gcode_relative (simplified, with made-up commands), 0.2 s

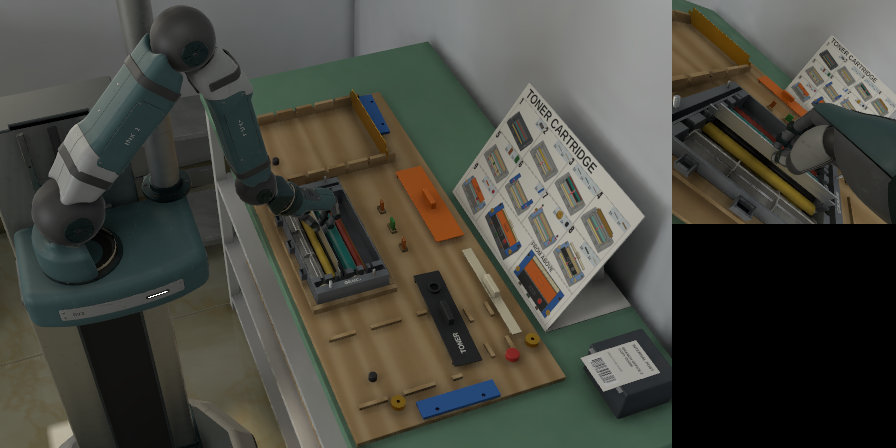R -36 457 80, -10 10 -99, -5 99 11, 0, tips 16 42 123, 24 53 125, 6 52 124. Base. Camera 1200 53 1386, -67 24 -71, 34 94 0

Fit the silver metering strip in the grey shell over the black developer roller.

G91 G1 X0.3 Y0.6 Z-3.8
